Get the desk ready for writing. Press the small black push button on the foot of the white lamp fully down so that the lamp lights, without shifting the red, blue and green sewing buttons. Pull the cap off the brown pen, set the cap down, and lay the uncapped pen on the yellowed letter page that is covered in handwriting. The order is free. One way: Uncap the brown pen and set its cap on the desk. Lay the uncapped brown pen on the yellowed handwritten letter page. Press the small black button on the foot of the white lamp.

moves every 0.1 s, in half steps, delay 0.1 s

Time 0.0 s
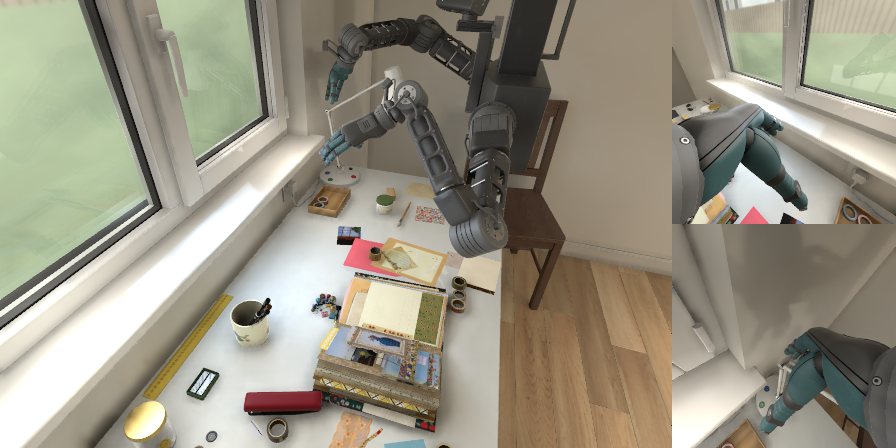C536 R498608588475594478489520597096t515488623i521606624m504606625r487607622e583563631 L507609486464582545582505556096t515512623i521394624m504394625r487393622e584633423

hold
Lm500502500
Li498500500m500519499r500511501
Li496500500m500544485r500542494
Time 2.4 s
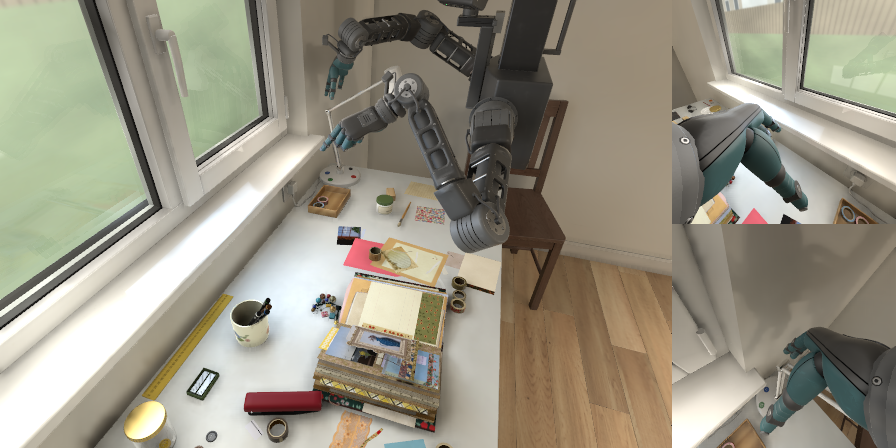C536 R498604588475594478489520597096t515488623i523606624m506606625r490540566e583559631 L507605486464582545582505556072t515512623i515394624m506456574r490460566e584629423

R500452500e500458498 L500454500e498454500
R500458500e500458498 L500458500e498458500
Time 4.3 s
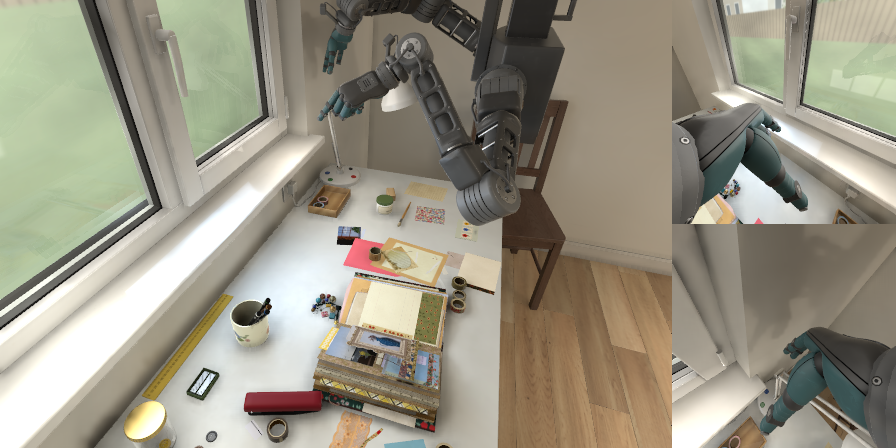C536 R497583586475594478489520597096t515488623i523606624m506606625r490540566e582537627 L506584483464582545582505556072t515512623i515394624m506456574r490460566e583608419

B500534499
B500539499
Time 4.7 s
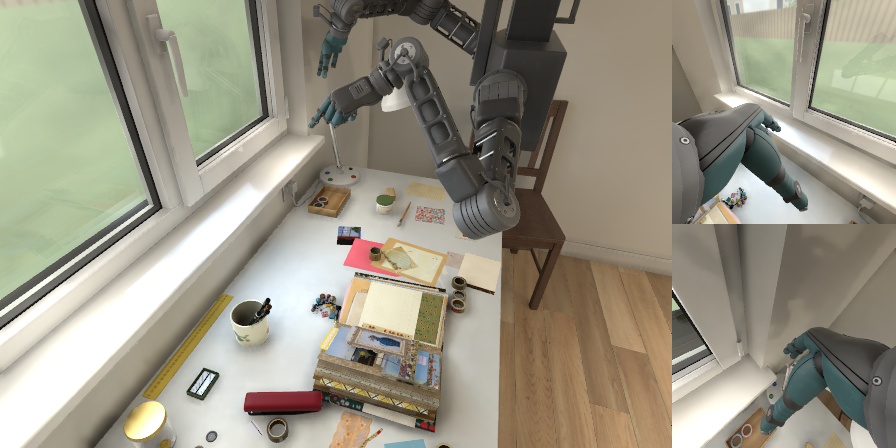C536 R493583574475594478490520597096t515488623i523606624m506606625r490540566e577537614 L501584471464582545583505556072t515512623i515394624m506456574r490460566e577608406

B500553498
B499557498
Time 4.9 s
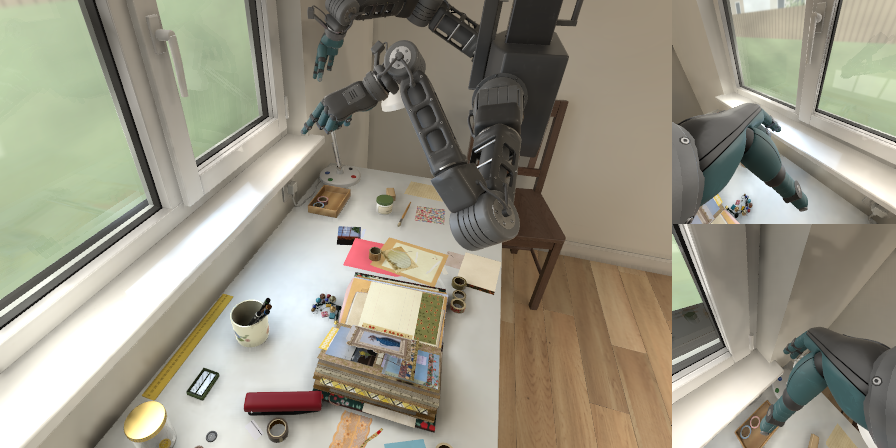C536 R488583563475594478490520598096t515488623i523606624m506606625r490540566e574537605 L496584460465582545583505556072t515512623i515394624m506456574r490460566e573608397

B499561498
B500564498
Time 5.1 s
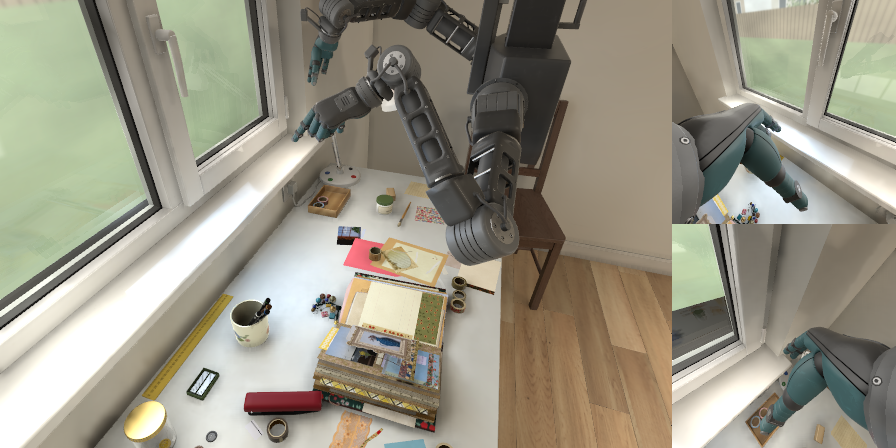C536 R485583555475594478490520598096t515488623i523606624m506606625r490540566e570537593 L493584452465582545583505556072t515512623i515394624m506456574r490460566e569608385

B500566498
B499569498
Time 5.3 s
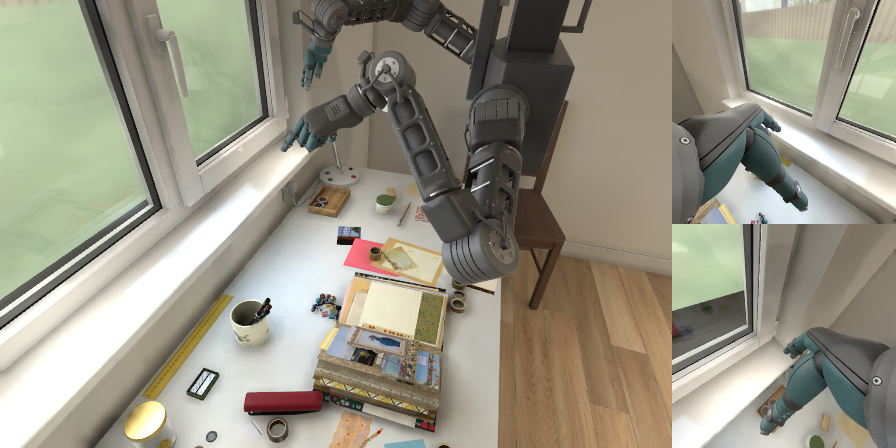C536 R480583539475594478491520598096t515488623i523606624m506606625r490540566e566537580 L487584436465582545583505555072t515512623i515394624m506456574r490460566e564608372

B499571498
B499573497
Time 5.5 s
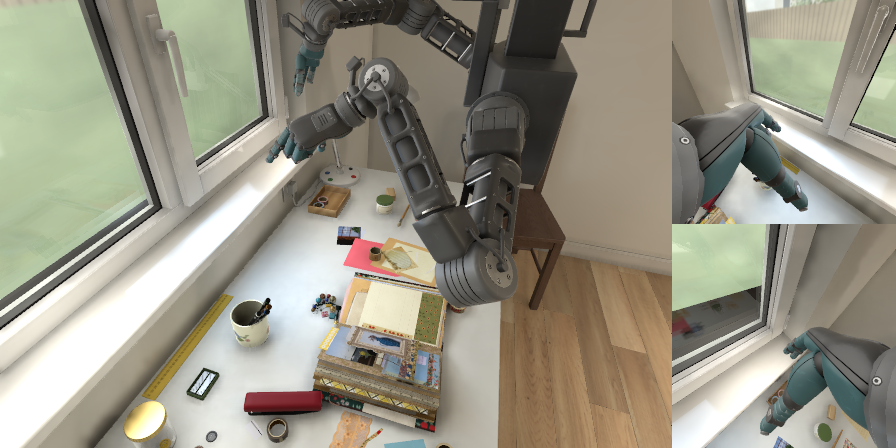C536 R475582526475594479491520598096t515488623i523606624m506606625r490540566e561537567 L482584423465582545583505555072t515512623i515394624m506456574r490460566e558608359

B498573497
B498574497
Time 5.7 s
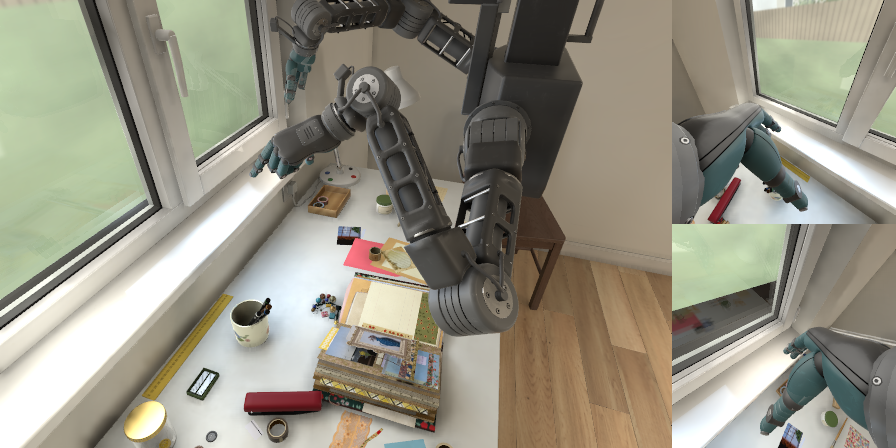C536 R469583511475594479491520598096t515488623i523606624m506606625r490540566e556537552 L476584408465582545584505555072t515512623i515394624m506456574r490460566e552608344

B499574498
B499574498
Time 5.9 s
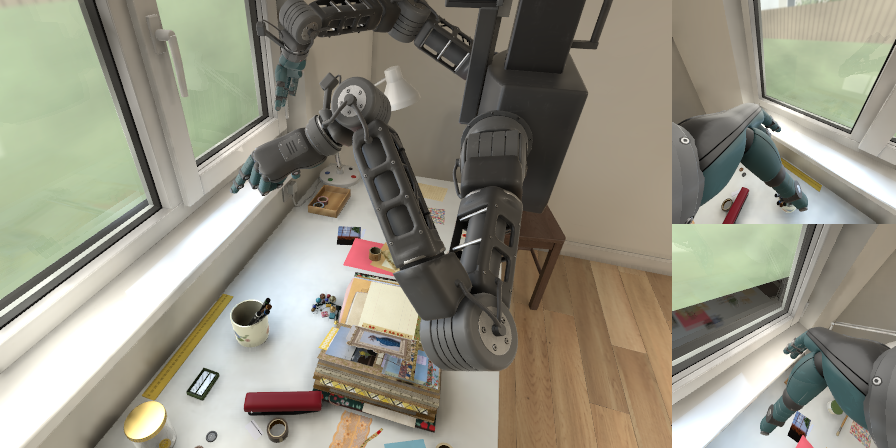C536 R466583500475594479492520598096t515488623i523606624m506606625r490540566e551537537 L472584397465582545584505554072t515512623i515394624m506456574r490460566e546608329

B498573498
B498571497
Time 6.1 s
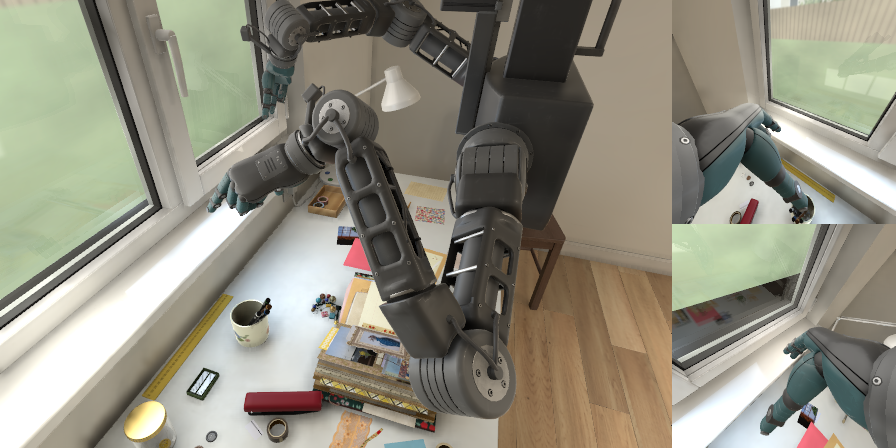C536 R458582482475594479492520598096t515488623i523606624m506606625r490540566e545537522 L464584379465582546584505554072t515512623i515394624m506456574r490460566e540608314

B498569497
B498567498
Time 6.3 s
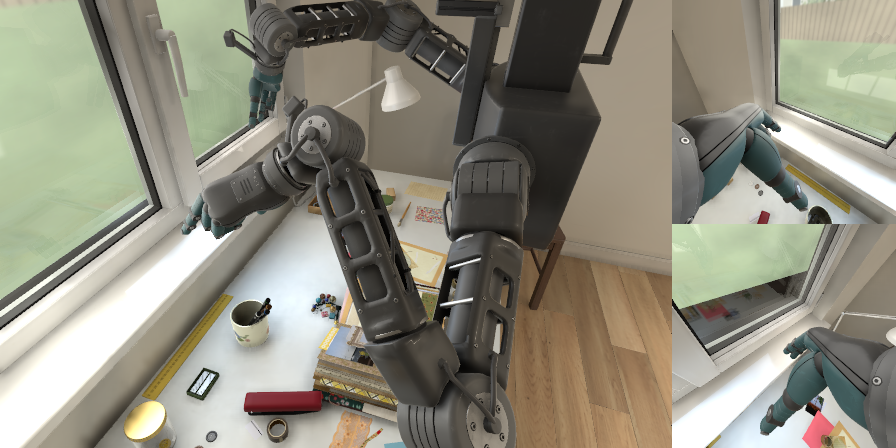C536 R453583468475594479492520598096t515488623i523606624m506606625r490540566e540537508 L459584365466582546584505554072t515512623i515394624m506456574r490460566e534608300

B498565498
B498561498
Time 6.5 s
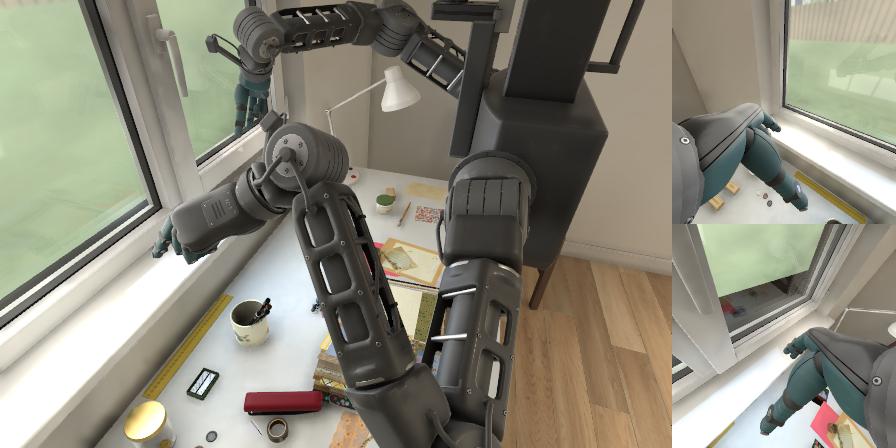C536 R448583455475594479493520598096t515488623i523606624m506606625r490540566e535537494 L454584352466582546584505553072t515512623i515394624m506456574r490460566e529608286

B498558498
B498554498
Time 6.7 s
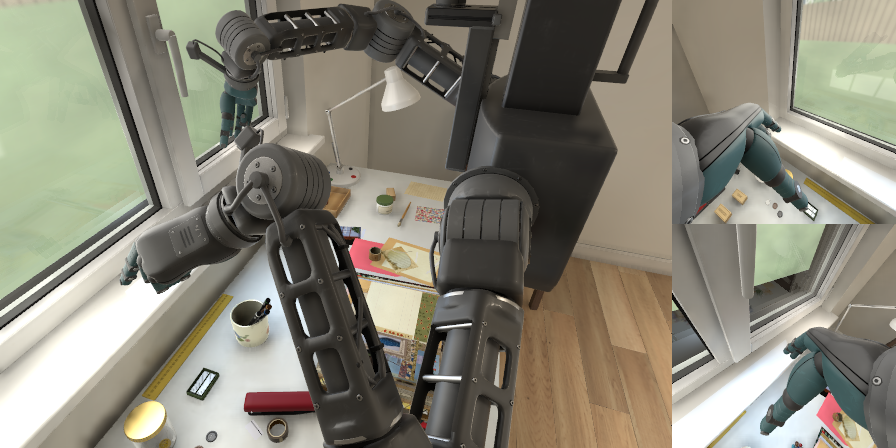C536 R444583442475594479493520598096t515488623i523606624m506606625r490540566e531537482 L449584339466582546585505553072t515512623i515394624m506456574r490460566e524608274

B498549498
B498544498
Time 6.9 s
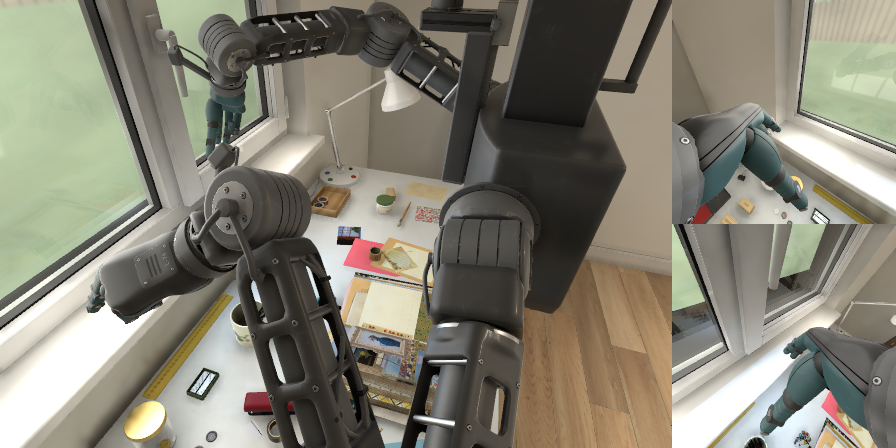C536 R441583434474594479493520598096t515488623i523606624m506606625r490540566e527537471 L445584331466582546585505553072t515512623i515394624m506456574r490460566e519608263

B498540499
B498535499
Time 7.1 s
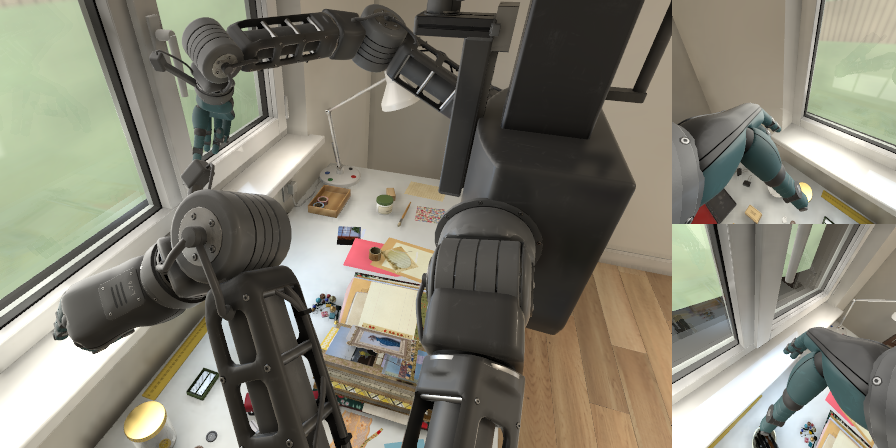C536 R437583423474594479494520598096t515488623i523606624m506606625r490540566e524537462 L441584319466582546585505553072t515512623i515394624m506456574r490460566e516608254

B499529499
B499523499
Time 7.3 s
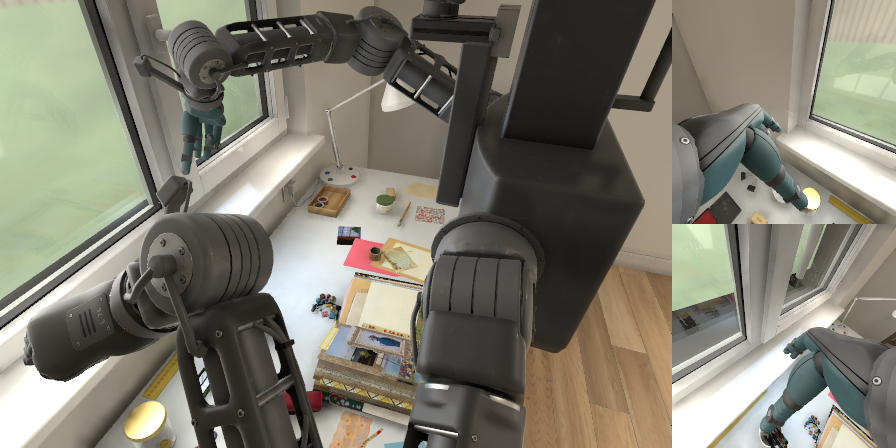C536 R435583417474594479494520598096t515488623i523606624m506606625r490540566e521537454 L439584314466582546585505552072t515512623i515394624m506456574r490460566e513608246

B499518499
B500512500
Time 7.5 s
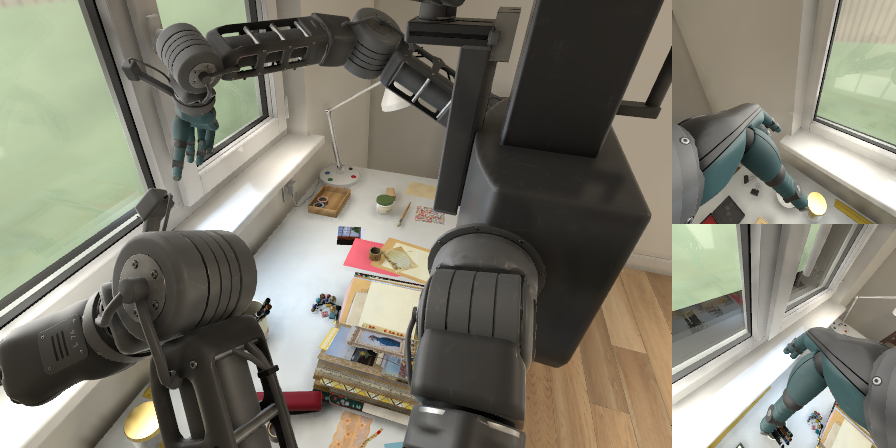C536 R432582411474594479494520598096t515488623i523606624m506606625r490540566e520537449 L436584308466582546585505552072t515512623i515394624m506456574r490460566e511608241

B500506500
hold
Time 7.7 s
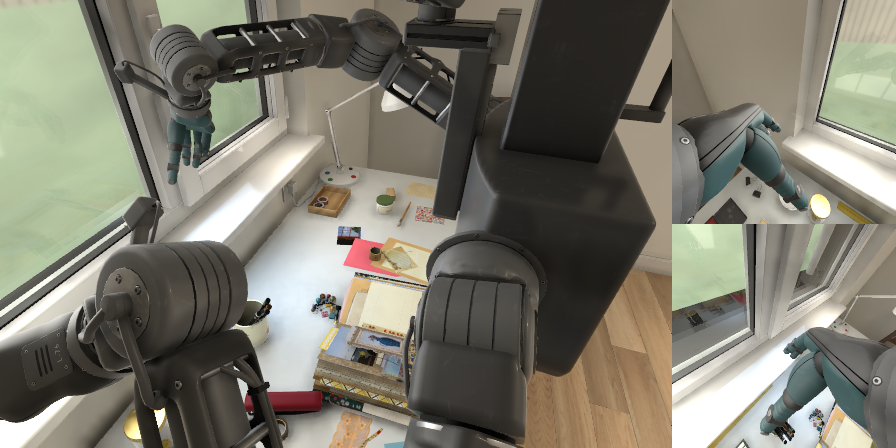C536 R431583408474594479494520598096t515488623i523606624m506606625r490540566e519537447 L435584305466582546585505552072t515512623i515394624m506456574r490460566e510608239

hold
hold
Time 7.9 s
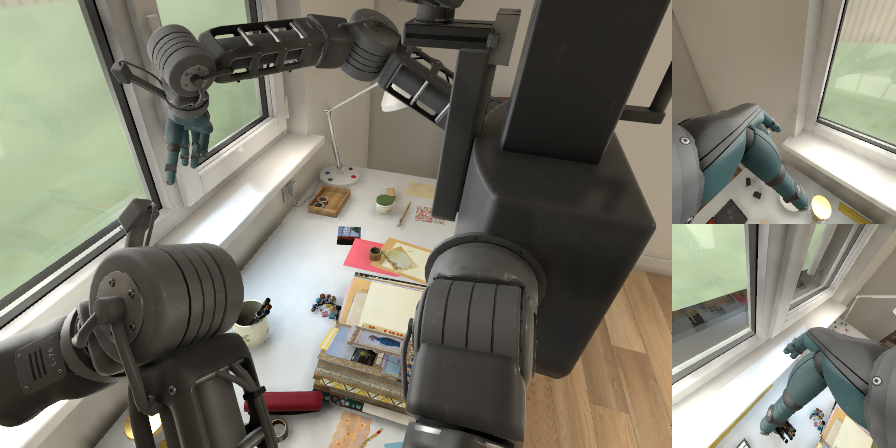C536 R431582408474594479494520598096t515488623i523606624m506606625r490540566e518537446 L435584304466582546585505552072t515512623i515394624m506456574r490460566e509608238

hold
hold
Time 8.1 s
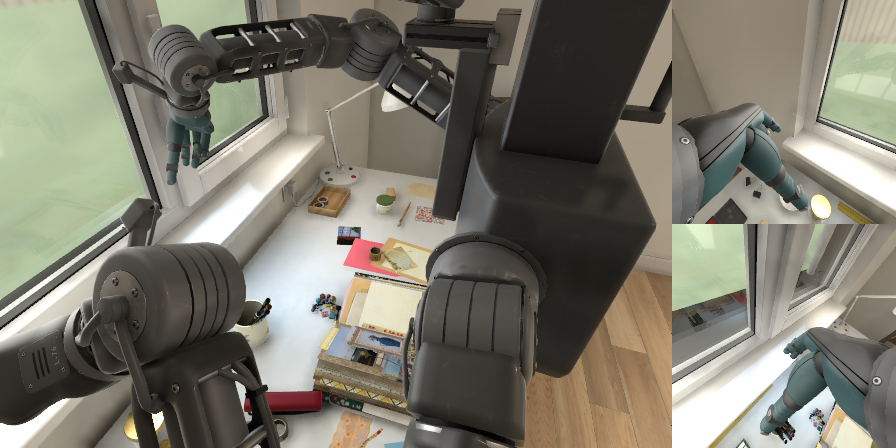C536 R431583408474594479494520598096t515488623i523606624m506606625r490540566e519537446 L435584305466582546585505552072t515512623i515394624m506456574r490460566e509608238

L498502502t500499500i500501500
L490516512504502502500t500488501i500511501
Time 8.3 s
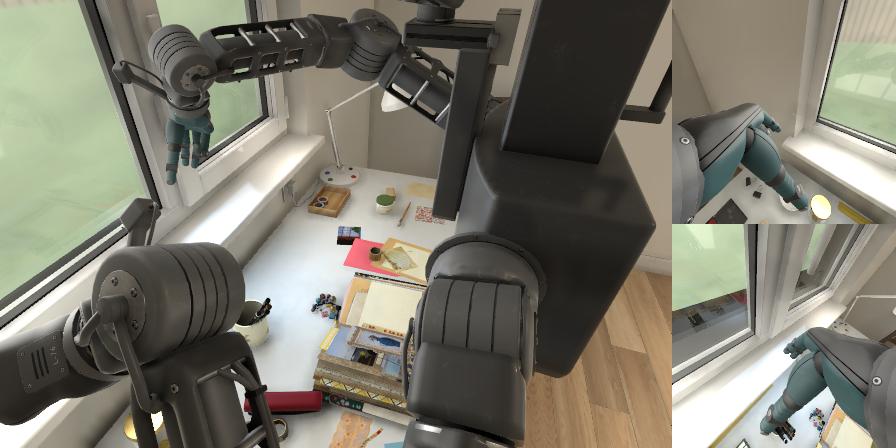C536 R431583408474594479494520598096t515488623i523606624m506606625r490540566e518537446 L435584305466582546585505552072t515512623i515394624m506456574r490460566e509608238

L477534523510506504500t500488501i500513501
L465554539514508506500t500485501i500515501
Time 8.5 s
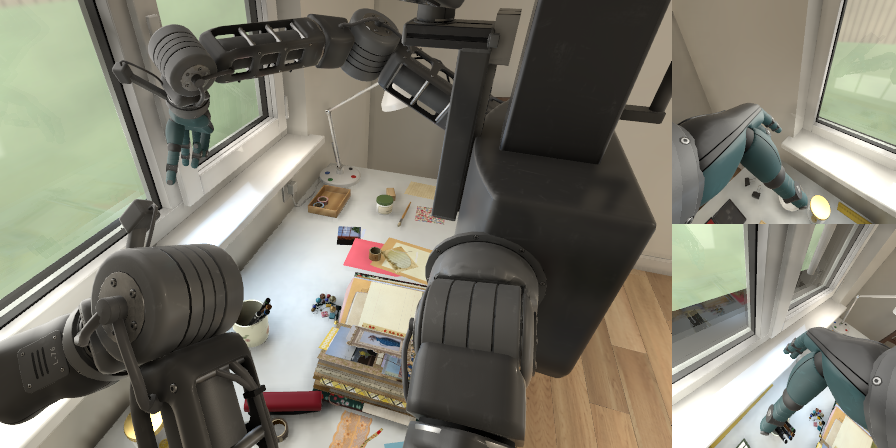C536 R431582408474594479494520598096t515488623i523606624m506606625r490540566e518537446 L434585306466581547585505552066t515509624i515399625m506456574r490460566e510608239

L456570551518510509500t500487500i500514500
L454576559518512511500t500487500i500513500
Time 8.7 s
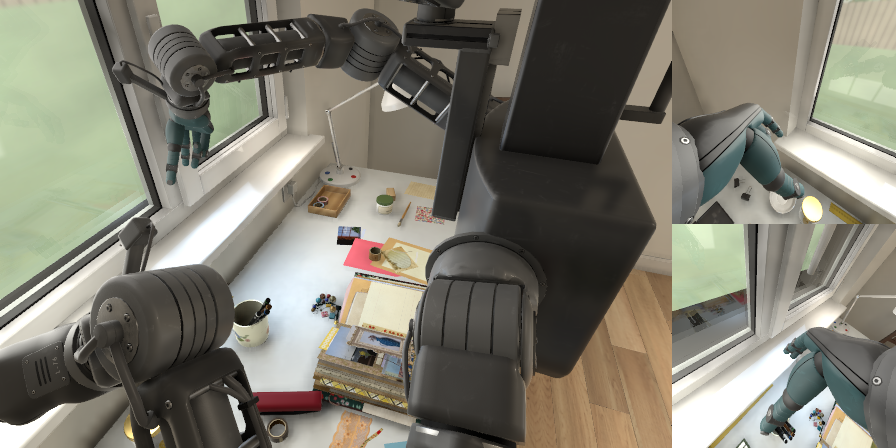C536 R431583408474594479494520598096t515488623i523606624m506606625r490540566e518537446 L430591310466578552587505549052t515499624i515409625m506456574r490460566e511612240

L458578563516512512500t500487500i500512500e518528509
L466580567512510512500t500488500i500512500e510520508
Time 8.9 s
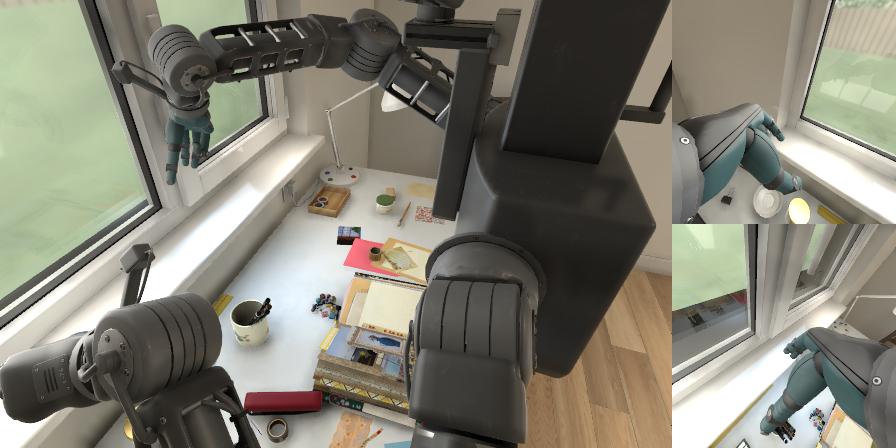C536 R431583408474594479494520598096t515488623i523606624m506606625r490540566e518537446 L426597314466574557588504547041t515493624i515416625m506456574r490460566e513616241

L474580571508510512500t500490500i500511500e498518512
L486576578506510514500t500491500i500504500e492522516
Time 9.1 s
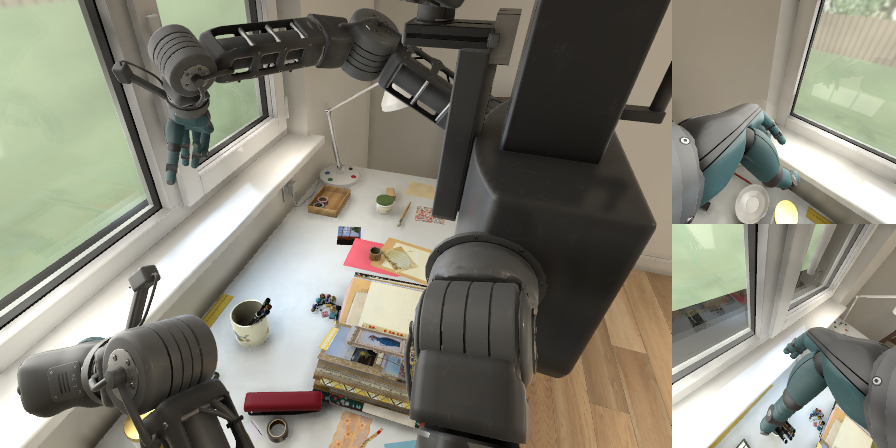C536 R431582408474594479494520598096t515488623i523606624m506606625r490540566e518537446 L421608323465569563590507543027t515483624i515425625m506456574r490460566e514618242

L496574580502510514500t500498500i500504500e487530524
L509570582496510514500t500497500
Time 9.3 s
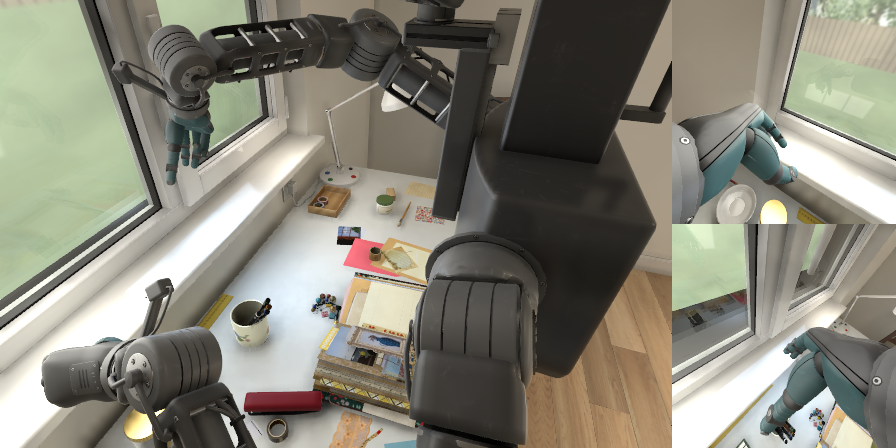C536 R431583408474594479494520598096t515488623i523606624m506606625r490540566e518538446 L419616331464566566591511539019t515477624i516430625m506457574r490460566e513620243

L521564585492508516500t500495499i500506499
L537558585488506516500t502478494i503521494m500500497r500500498
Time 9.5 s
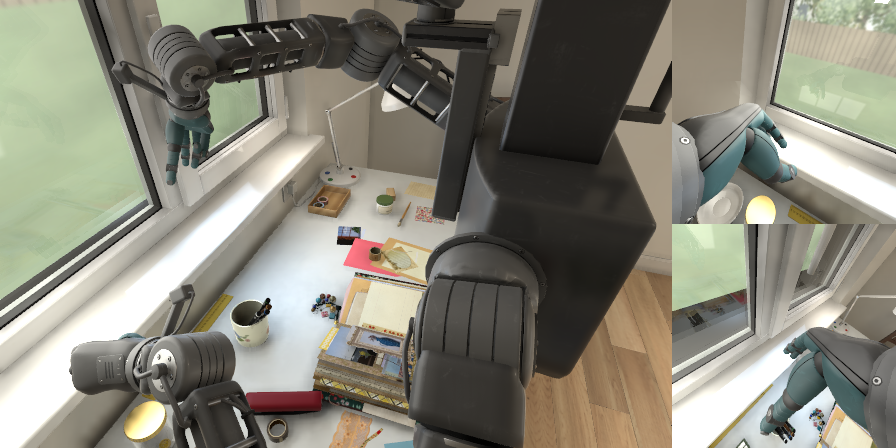C536 R431583408474594479494520598096t515488623i523606624m506606625r490540566e518538446 L420624340463566566592516536017t515476625i516432625m506457574r490460566e512624247

L551550586486506514500t500493499i500507499m500500499r500500499
L562542582482504513500t499505501i498494501m500500501r500500501e502554556
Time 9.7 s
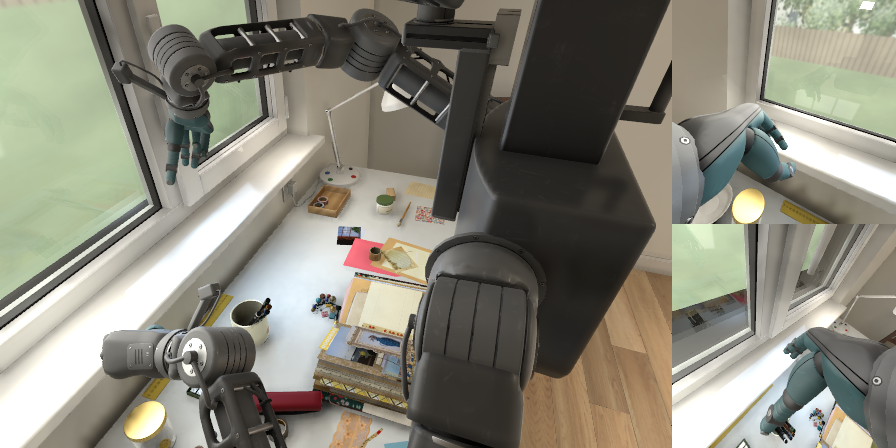C536 R431582408474594479494520598096t515488623i523606624m506606625r490540566e518538446 L422629347461566565592521533012t515473624i516435625m506457574r490460566e511631252

L572534576480502513500i498487503r500500501e504550558
L580526570480502511500r500500501e510548560
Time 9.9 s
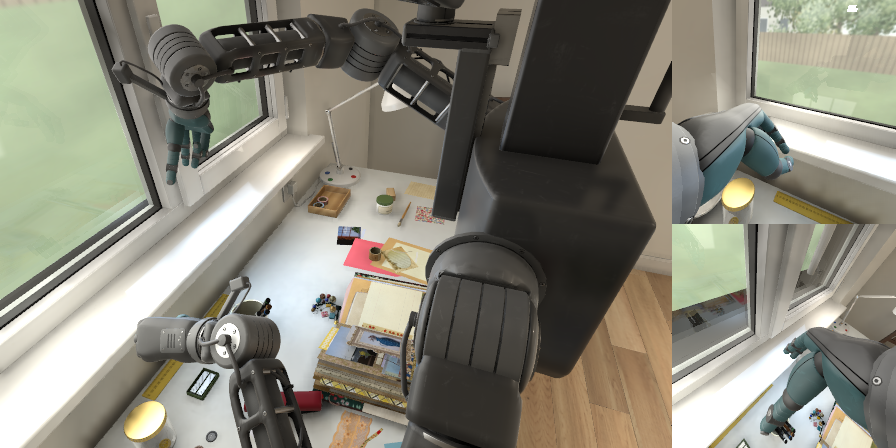C536 R431583408474594479494520598096t515488623i523606624m506606625r490540566e518537446 L428634356460568561591527530000t516464622i517444623m506457573r490460565e511637259

L586520567482500509500e516548563
L592514563480500507500e518544567
